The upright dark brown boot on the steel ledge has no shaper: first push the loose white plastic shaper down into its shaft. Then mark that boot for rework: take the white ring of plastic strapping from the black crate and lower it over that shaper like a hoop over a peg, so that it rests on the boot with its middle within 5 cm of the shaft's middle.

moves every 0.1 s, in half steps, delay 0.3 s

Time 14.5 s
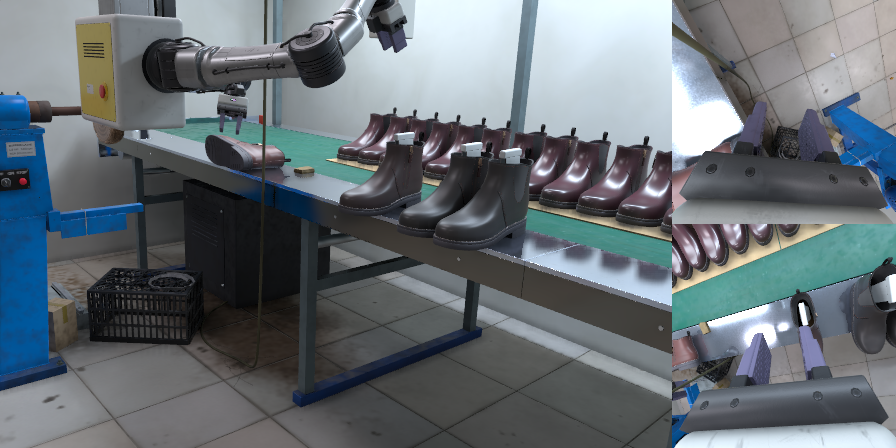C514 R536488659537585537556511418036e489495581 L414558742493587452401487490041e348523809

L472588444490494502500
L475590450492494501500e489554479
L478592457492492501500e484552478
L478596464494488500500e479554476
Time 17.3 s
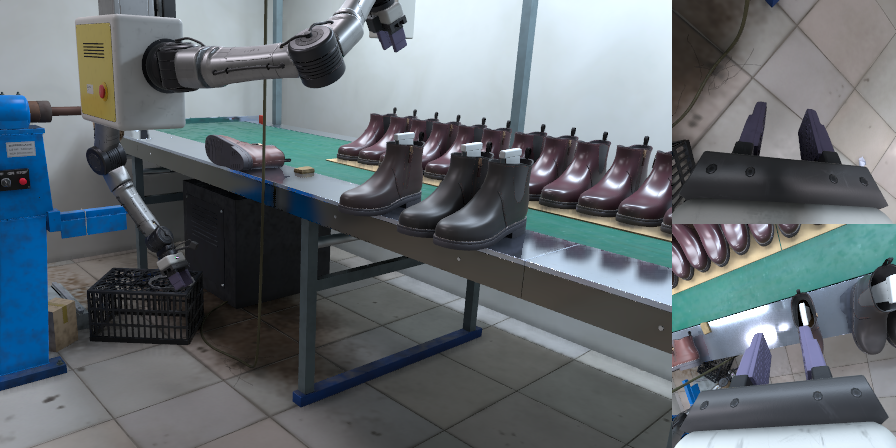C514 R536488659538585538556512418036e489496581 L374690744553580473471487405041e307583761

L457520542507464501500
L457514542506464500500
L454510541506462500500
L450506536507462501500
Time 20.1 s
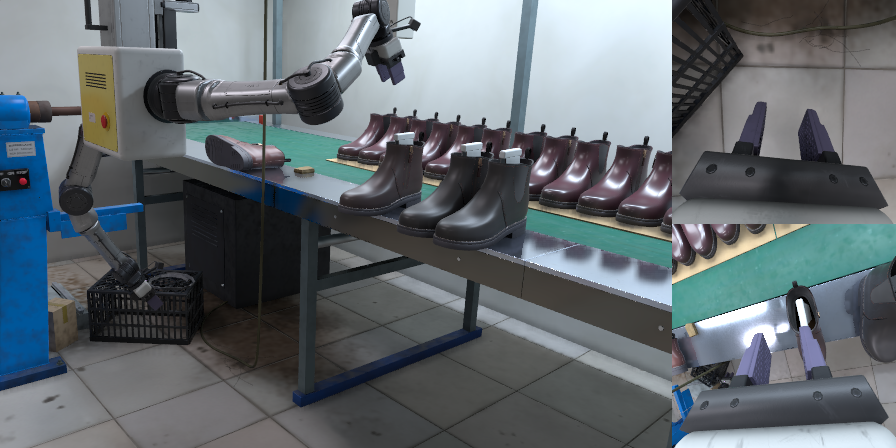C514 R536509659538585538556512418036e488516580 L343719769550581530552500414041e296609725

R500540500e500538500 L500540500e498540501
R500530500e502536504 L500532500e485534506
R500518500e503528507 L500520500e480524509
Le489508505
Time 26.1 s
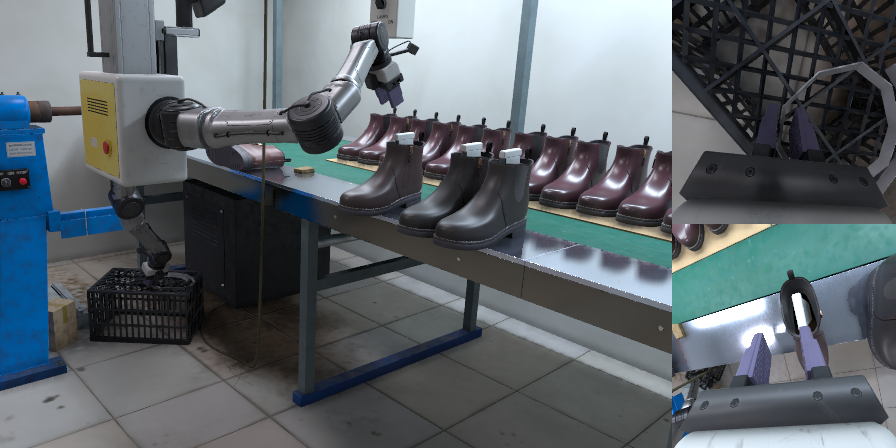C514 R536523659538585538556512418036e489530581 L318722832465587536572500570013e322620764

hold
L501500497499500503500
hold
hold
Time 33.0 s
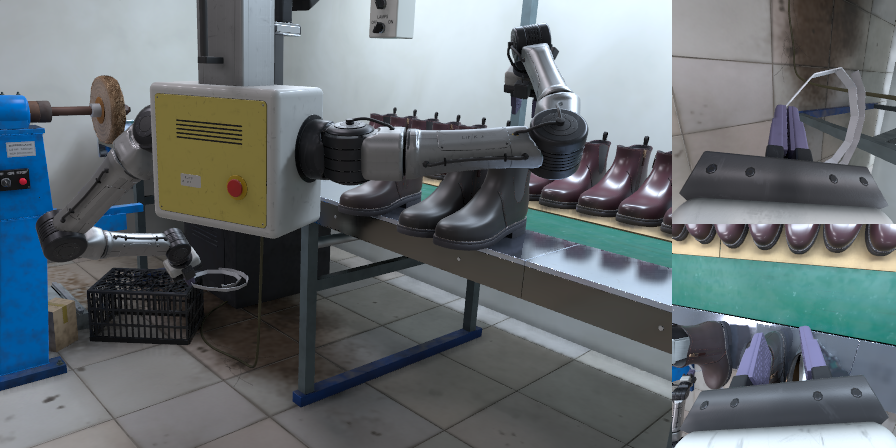C514 R613523619519585550584512447036e600530529 L394661690508579560581460542001e336603605

L561404490499538498500e479440563
L558404489500538500500e484438565
L558404489500538500500
L558406489500536500500
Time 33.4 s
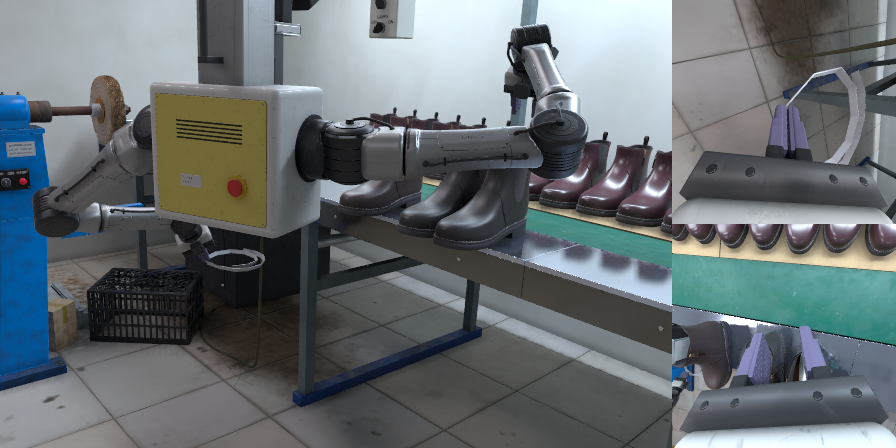C514 R613523619519585550584512447036e600530529 L407641688525579555590460517001e329591617

L558404489499536498500
L557404487499536498500e511462556
L557404487500536500500e520478552
L558404489500534500500e529494553
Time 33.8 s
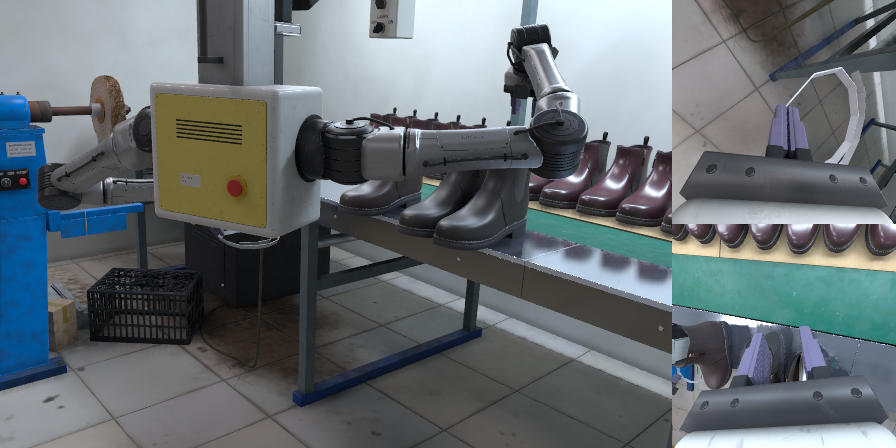C514 R613523619519585550584512447036e600530529 L419621685539580547591460492001e327579630

L558404489499534498500e540504555
L558408489499534498500
L560408488500532500500
L561406490500530500500
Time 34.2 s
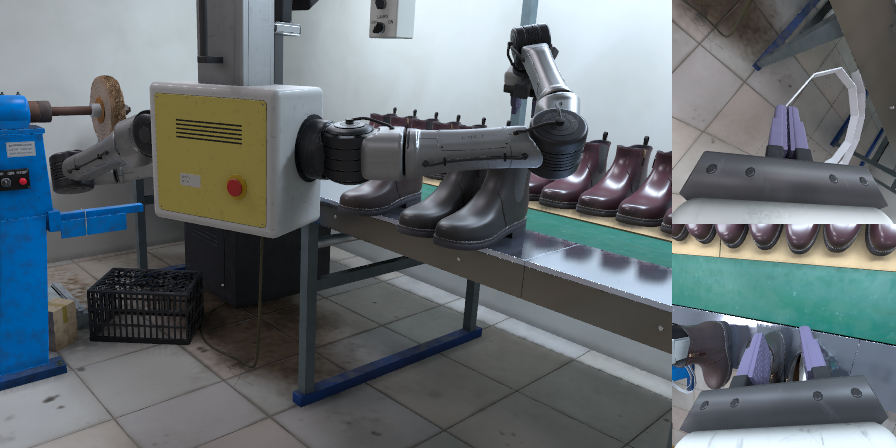C514 R613523619519585550584512447036e600530529 L432600682549580535586460469001e331573643

L563408489499528498500
L563412491499528498500
L566414492500526500500
L569414493500524500500
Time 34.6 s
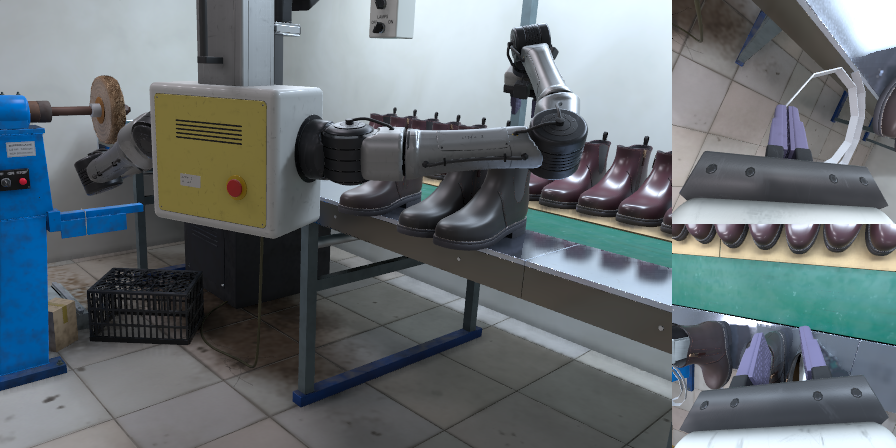C514 R613523619520585550584512447036e600530529 L444579679556580522576460449001e345576657

L571416494501522497500e610476560
L576420494501520497500
L579426497500518500500
L582428498500514500500
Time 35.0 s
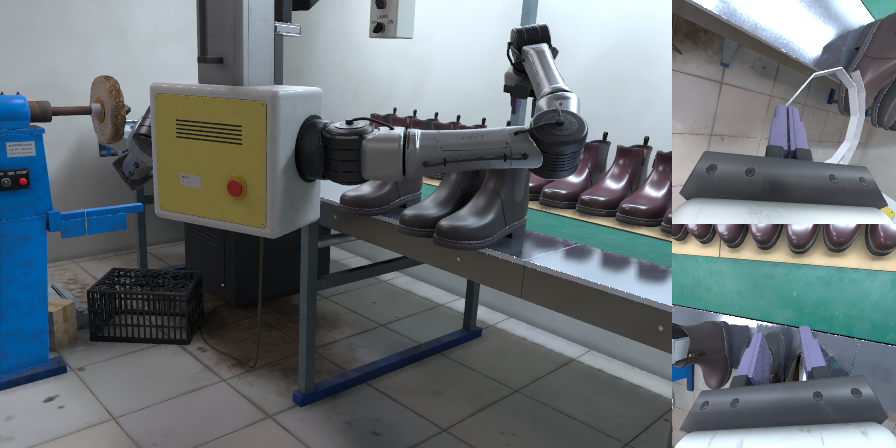C514 R613523619520585550584512447036e600530529 L458561677560580510565460435001e366573672

L587434500499512498500
L591440501499510498500
L595448504
L597456505502502499500
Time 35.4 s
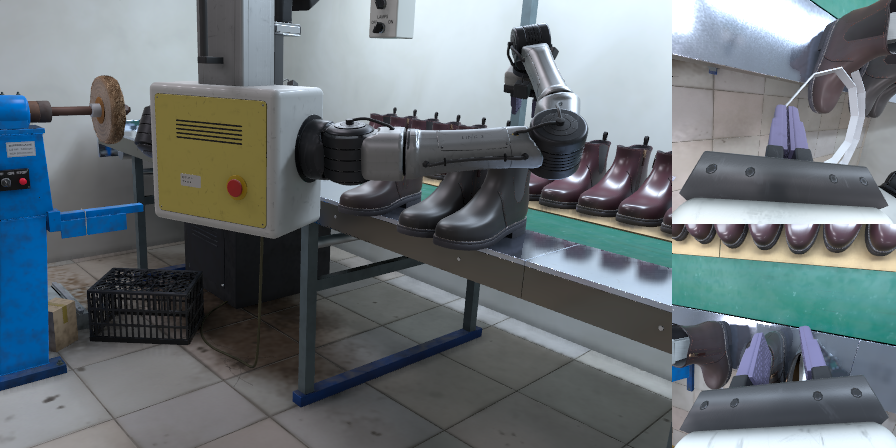C514 R613523619520585550584512447036e600530529 L475544676561579502555460427001e390565682

L603464507
L605474508499498498500
L608484509499496498500
L609494511501494497500
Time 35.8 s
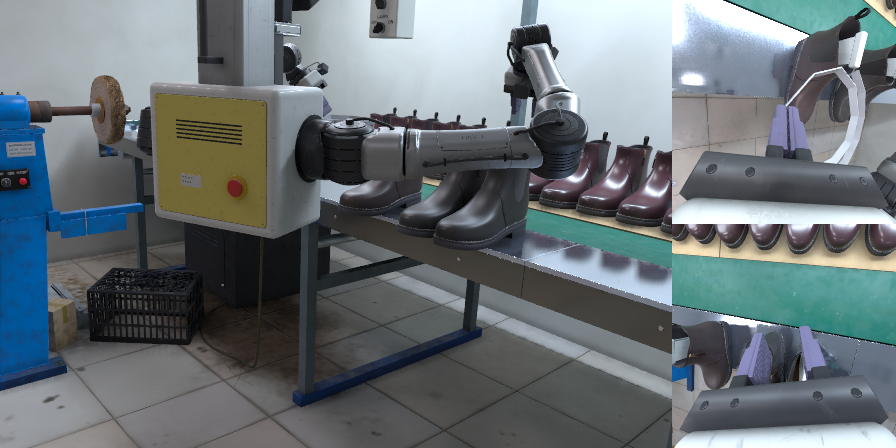C514 R613523619520585550584512447036e600530529 L496532677561580499551460424001e411554685

L604506510501492497500
L597516509500490500500
L578520504
L554520504501496497500
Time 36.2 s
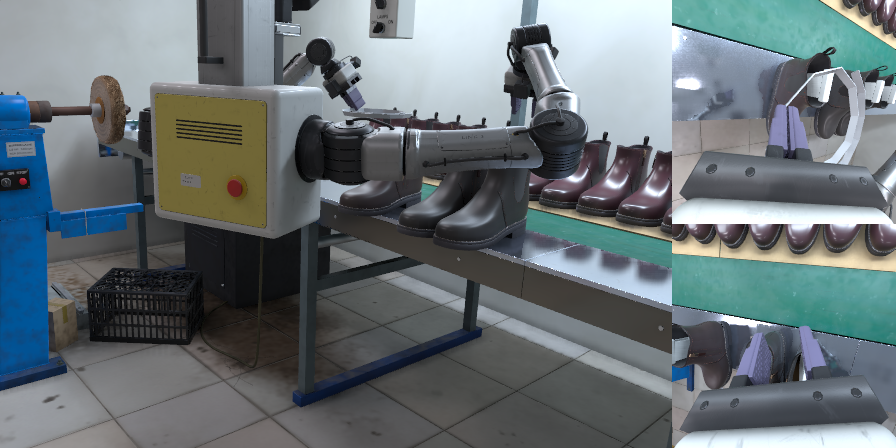C514 R613523619520585550584512447036e600530529 L519528678561579500553459425001e431546683

L526514504501496497500
hold
hold
hold
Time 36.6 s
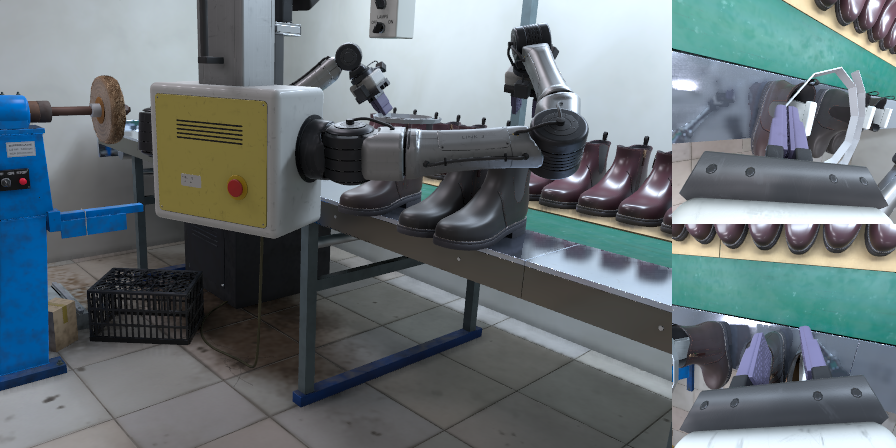C514 R613523619520585550584512447036e600530529 L535531679560580502556460427001e443544678

L500524500
L498548501498500501500
L496562502
L496566502498500501500
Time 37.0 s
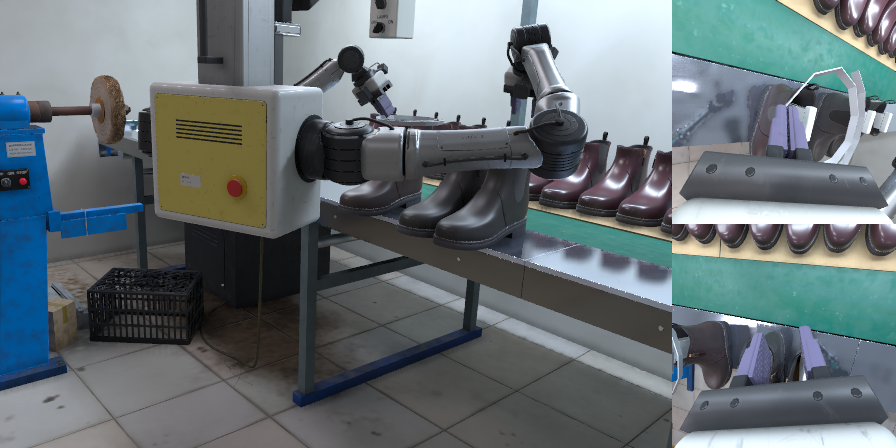C514 R613523619519585550584512447036e600530529 L537532679561579503557460428001e443544678

L497568503497500503500
L499564503497500503500
L496552502495500504500
L496544502496500506500
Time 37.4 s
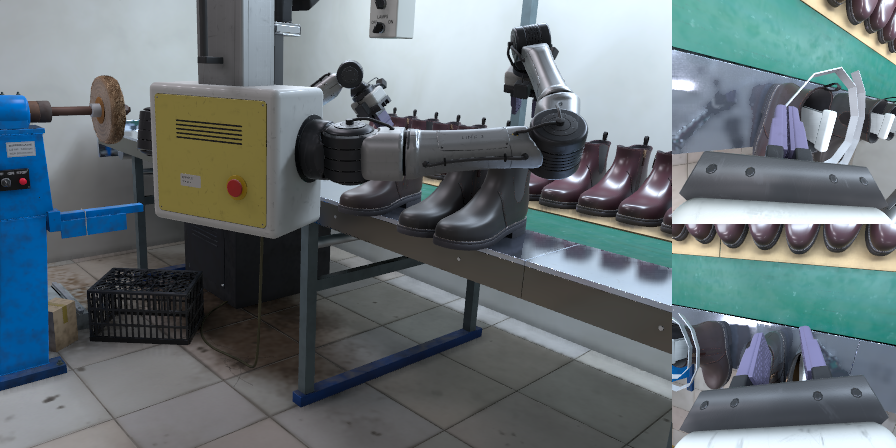C514 R613523619519585550584512447036e600530529 L537544680560580502557459429001e440553678

L496538502494500507500
L496536502494500507500
L496534502495500509500
L496530502495500509500
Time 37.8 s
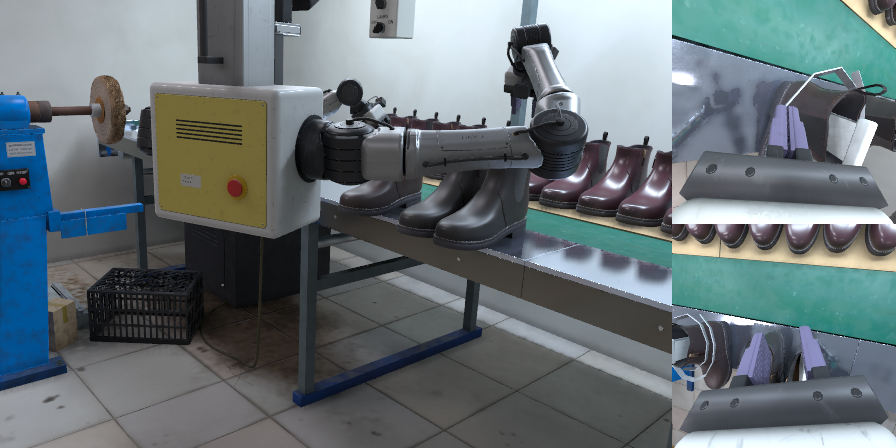C514 R613523619519585550584512447036e600530529 L536556680558582500558459430001e438559678

L498518501
L499508503
L499502503500500500500
hold
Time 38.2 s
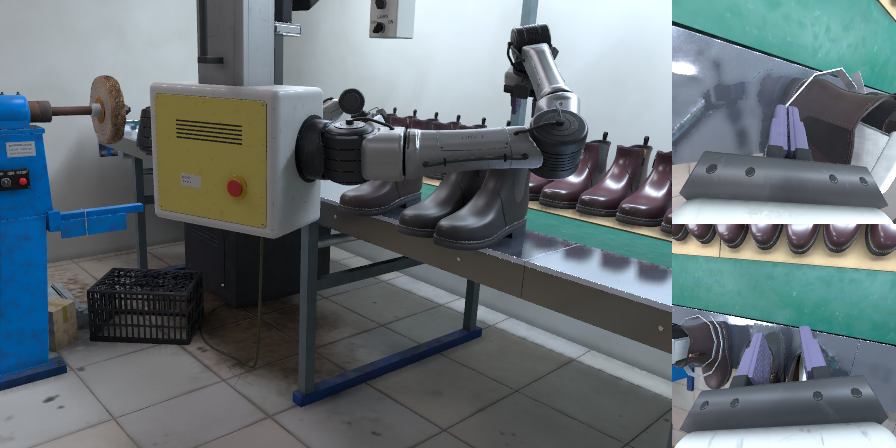C514 R613523619519585550584512447036e600530529 L535564680553585496560459431001e438562677

L501500502502500499519
hold
hold
hold
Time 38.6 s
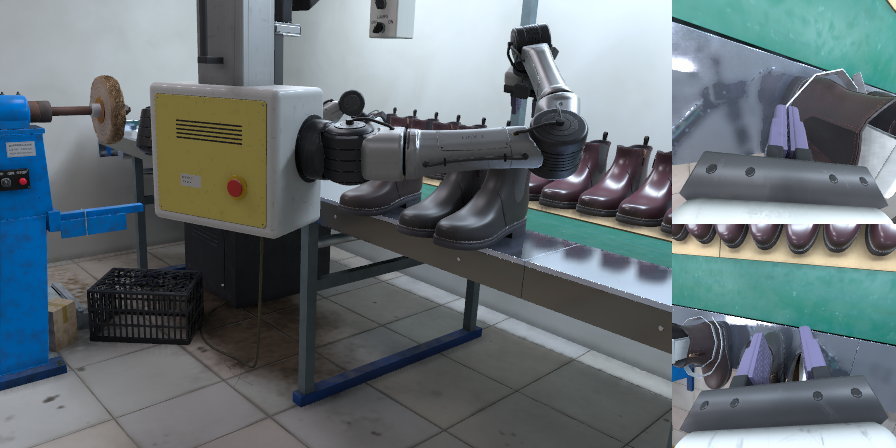C514 R613523619519585550584512447036e600530529 L535565680552585495560459432001e438563677

L500500500
hold
L500496500
L497478499
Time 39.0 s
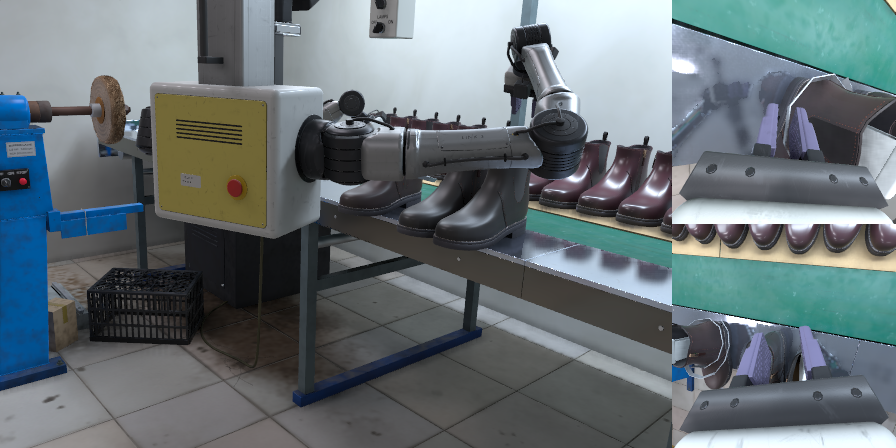C514 R613523619519585550584512447036e600530529 L535565681553585496560459431020e438563677

L494456500e507482501
L490442502
L486436502
L475426502
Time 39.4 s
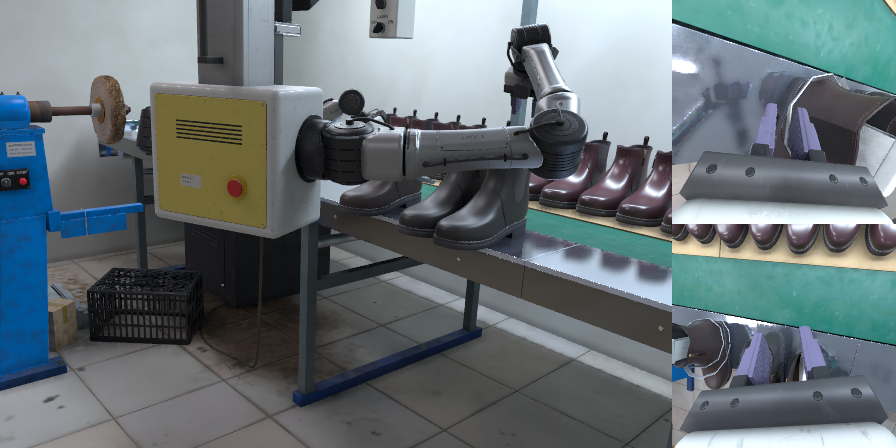C514 R613523619519585550584512447036e600530529 L535563681553585496560459431020e438562677

L465416504
L460414504
L461414501
L470432502
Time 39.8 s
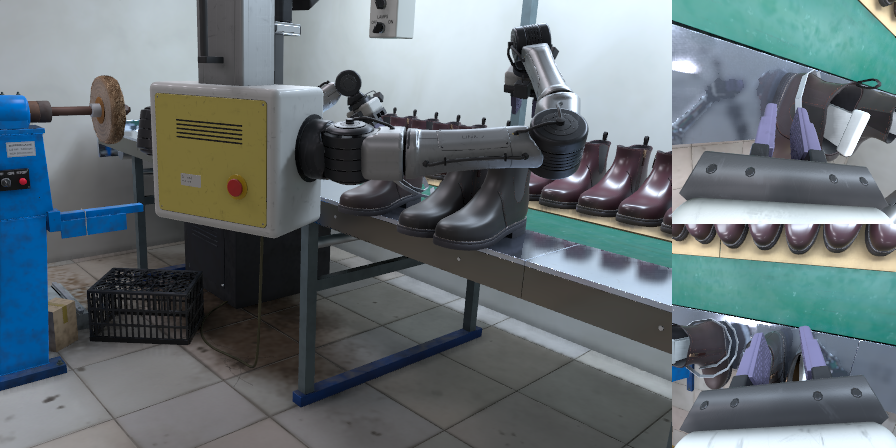C514 R613523619520585550584512447036e600530529 L531549681553585496560459431020e439554679

L479452502
L489476500
L496492500
hold
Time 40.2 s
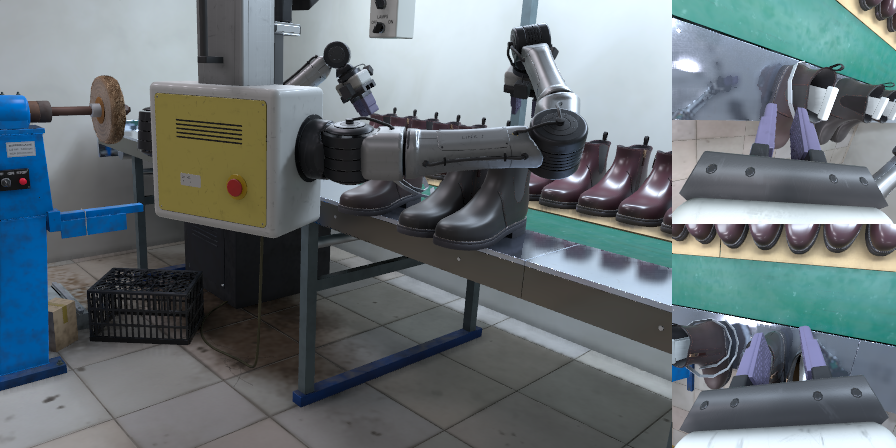C514 R613523619519585550584512447036e600530529 L523531682553585496560459431020e436544681

hold
hold
hold
hold
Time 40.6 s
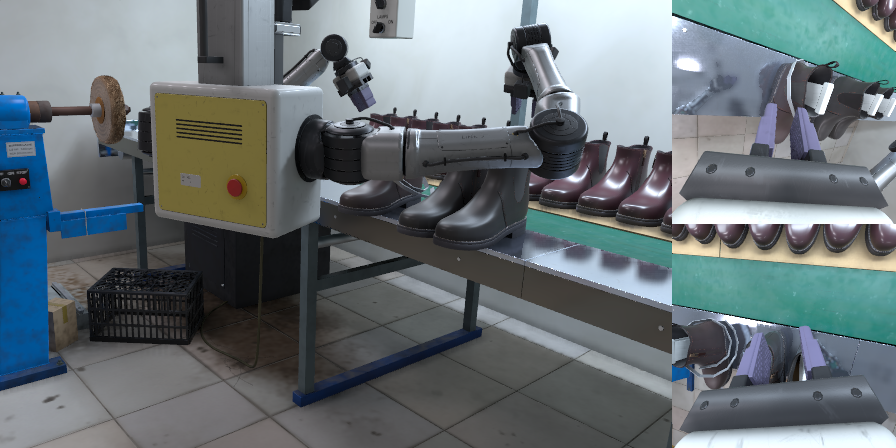C514 R613523619519585550584512447036e600530529 L522528682553585496560459431020e436543681

hold
hold
hold
hold
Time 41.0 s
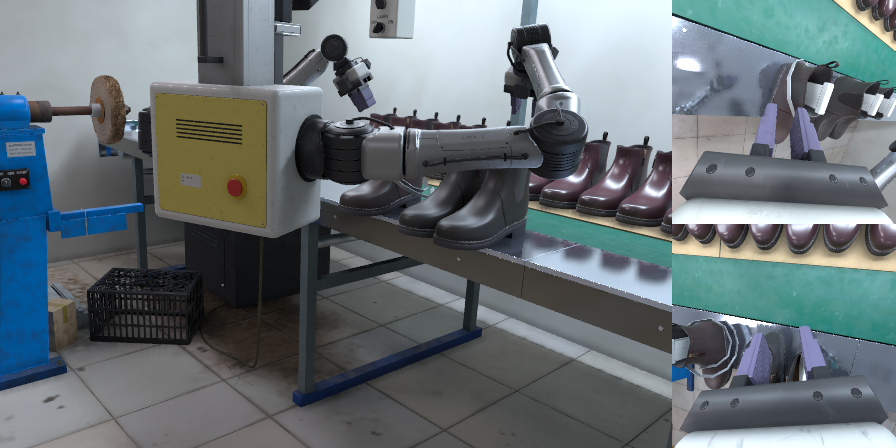C514 R613523619519585550584512447036e600530529 L522528682553585496560459431020e436543681

hold
hold
hold
hold
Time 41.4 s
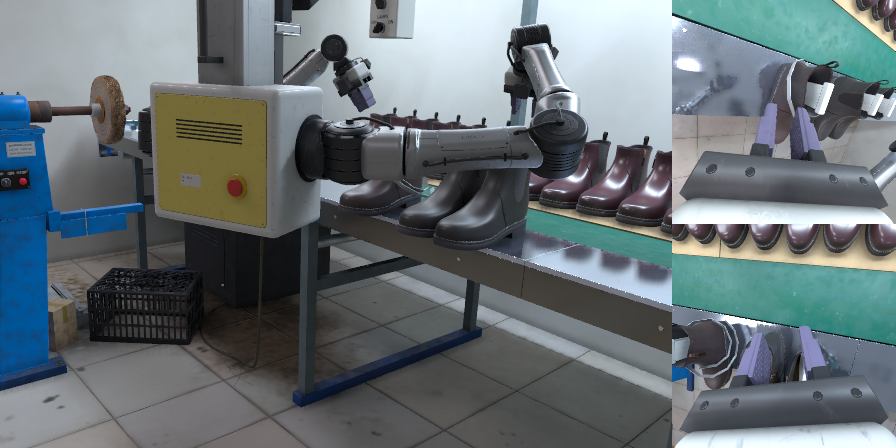C514 R613523619519585550584512447036e600530529 L522528682553585496560459431020e436543681

done
